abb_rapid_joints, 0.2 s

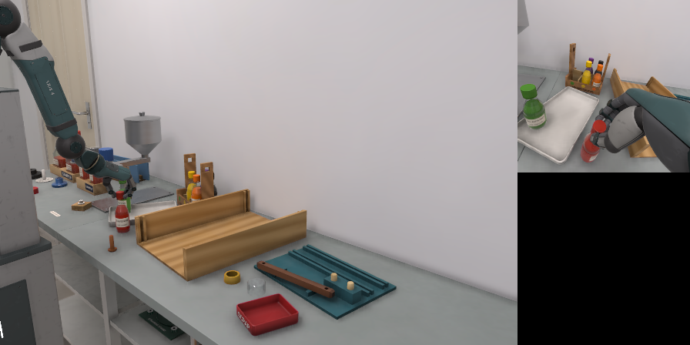R joints 96 23 141 -27 38, 49 -451 130, 35 -24 -91, -57 -82 0, 18, tips 15 29 124, 24 62 125, 6 62 125. Torso joints 642. Base. Camera -1130 279 555, 62 -74 -26, -77 -64 0
MoveAbsJ [95.6,23.0,140.8,-27.4,37.9], vmax, fine, tool0;
g_MoveTo 17.7;
Set_thumb [15.1,29.1,124.0];
Set_index [23.8,62.1,125.1];
Set_middle [6.3,61.7,125.1];
Set_torso [641.7];
Set_base [0.0,0.0,0.0];

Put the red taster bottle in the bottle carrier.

MoveAbsJ [95.5,22.5,140.9,-26.9,37.9], vmax, fine, tool0;
g_MoveTo 2.9;
Set_thumb [15.9,40.9,120.5];
Set_index [22.7,55.3,123.1];
Set_middle [6.1,55.8,122.9];
